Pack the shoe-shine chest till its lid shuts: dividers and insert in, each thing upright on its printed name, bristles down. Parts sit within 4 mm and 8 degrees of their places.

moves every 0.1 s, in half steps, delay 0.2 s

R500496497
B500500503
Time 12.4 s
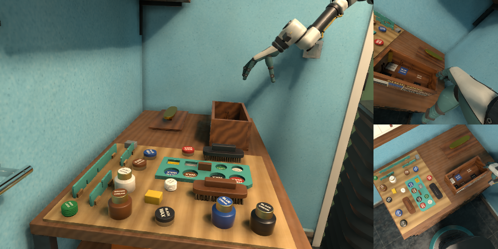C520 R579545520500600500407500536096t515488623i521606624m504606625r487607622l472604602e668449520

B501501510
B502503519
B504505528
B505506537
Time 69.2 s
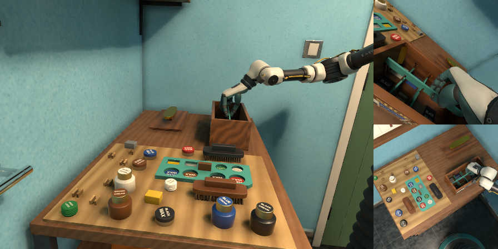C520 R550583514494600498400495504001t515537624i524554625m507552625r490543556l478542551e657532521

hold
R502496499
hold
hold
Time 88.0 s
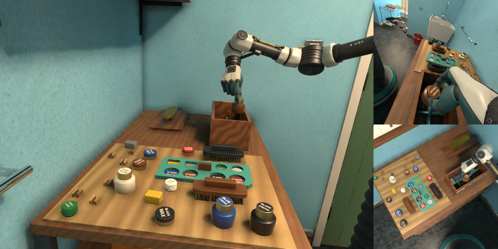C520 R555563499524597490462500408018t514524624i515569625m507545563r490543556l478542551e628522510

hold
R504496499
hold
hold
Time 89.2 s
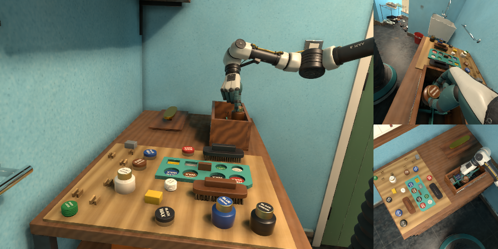C520 R556573499524597491462501407018t515524625i515569625m507545563r490543556l478542551e628525509

R503540497
R503542497
R503540497
R502536499
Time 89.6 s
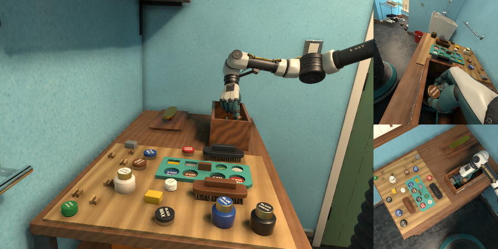C520 R556583499524597491462501407018t515524625i515569625m507545563r490543556l478542551e627529505

R503528497
R503512497
hold
R506498498
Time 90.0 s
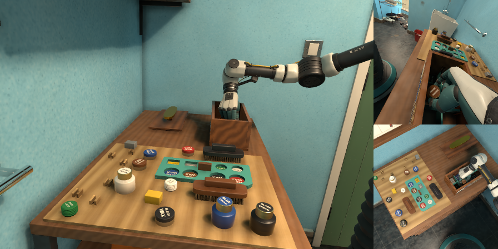C520 R555591499524597491462500407018t515524625i515569625m507545563r490543556l478542551e625533501

hold
R504498499t501510498i502490498
Rt500503499i500497499
Rt500499500i500501500
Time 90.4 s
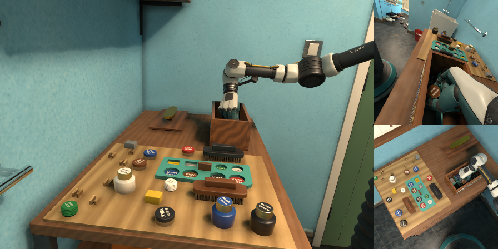C520 R555591499523597491462501407018t515524625i515569625m507545563r490543556l478542551e624533500

Rt500497500i500503500
Rt500495500i500505500
Rt500490500i500510500m500499505r500498504l501498502
Rt500493500i500507500m500498507r500499503l500499503
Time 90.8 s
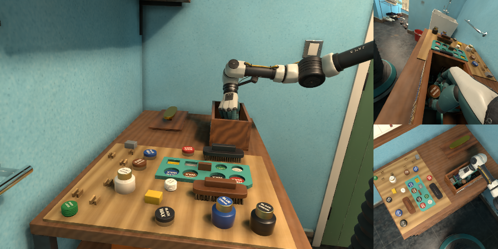C520 R556591499524597491462501407021t515522625i515572625m507545563r490543556l478542551e624533500

Rm500499508r500498507l500498506
Rm500500506r500499504l500500504
Rm500501504r500500504l500500502
R503492497r500500502l501500502
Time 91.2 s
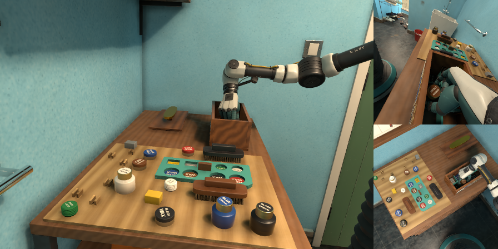C520 R556591499524597491462501407032t515514625i515580625m507543571r490541561l478540556e624533500

R503476497r500500502l500500502
R506456498m500500501r500500502
R506434498r500500501l500500501
R505422496r500499501
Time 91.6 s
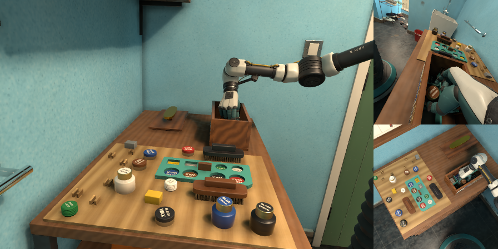C520 R555588499523597491462501407033t515514625i515580625m507544574r490541564l478540558e625532501

R504416492499502498500r500499501
R503422482l501499501
R499444452497506497500
R494468420496510493500
